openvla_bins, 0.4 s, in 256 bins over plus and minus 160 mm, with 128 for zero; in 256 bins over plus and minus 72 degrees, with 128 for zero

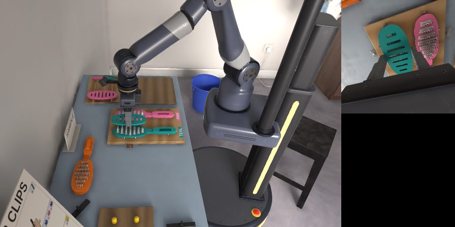R -152 13 986, -7 77 64, -9 -64 76, 58. Base. Camera 717, 8 -77 -63

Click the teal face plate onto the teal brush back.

132 142 127 128 128 128 112 128 128 128
